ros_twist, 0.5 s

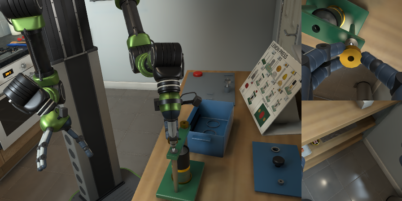R 455 -357 213, 67 -24 -71, 1 -95 32, 126, tips 0 -75 146, 12 74 147, -12 74 147. L 645 -116 231, -2 2 -100, 72 -69 -3, 19, tips 0 19 145, 12 -17 146, -12 -17 147. Base. Camera 1102 -579 707, -67 58 -47, 69 72 -9

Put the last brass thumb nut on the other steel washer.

right_twist: {linear: {x: 0.000, y: 0.000, z: 0.000}, angular: {x: 0.00, y: 0.00, z: 0.00}}
right_gripper: {position: 0.126}
right_thumb: {thumb_x: 0.000, thumb_y: 0.000, thumb_z: 0.000}
right_index: {index_x: 0.000, index_y: 0.000, index_z: 0.000}
right_middle: {middle_x: 0.000, middle_y: 0.000, middle_z: 0.000}
left_twist: {linear: {x: 0.000, y: 0.000, z: -0.039}, angular: {x: -0.02, y: -0.01, z: 0.00}}
left_gripper: {position: 0.004}
left_thumb: {thumb_x: 0.000, thumb_y: 0.000, thumb_z: 0.000}
left_index: {index_x: 0.000, index_y: 0.000, index_z: 0.000}
left_middle: {middle_x: 0.000, middle_y: 0.000, middle_z: 0.000}
cmd_vel: {linear: {x: 0.000, y: 0.000}, angular: {z: 0.000}}
